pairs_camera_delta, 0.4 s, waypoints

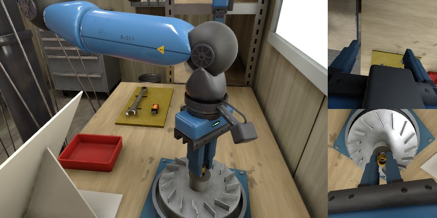R 71 107 425, 2 86 50, -80 32 -51, 18. L 195 -280 809, 2 86 50, -16 50 -85, 94. Base. Camera 424, -2 -86 -50

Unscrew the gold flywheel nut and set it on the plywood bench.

R: position x=-3 y=-14 z=-5 rotation rx=+0.0 ry=+0.2 rz=+0.1 grip=-18 | L: position x=+0 y=+0 z=+0 | base forward=+0 left=+0 turn_left=+0.0
